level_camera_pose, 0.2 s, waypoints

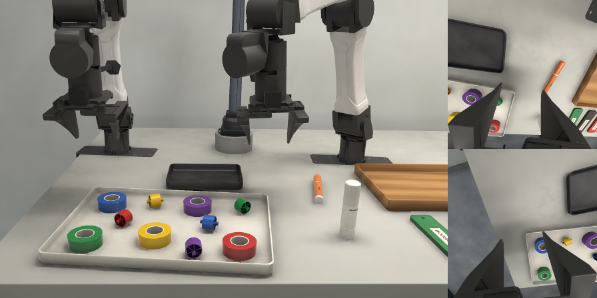R -246 233 798, -2 100 8, 100 2 1, 75. L 95 240 810, 6 100 2, 100 -6 -1, 75. Camera 1152, 1 31 95, 100 -2 0
R439558449498600508600502501075 L524560452506600502600494499075

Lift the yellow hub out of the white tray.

R439558449498600508600502501064 L524560452506600502600494499071
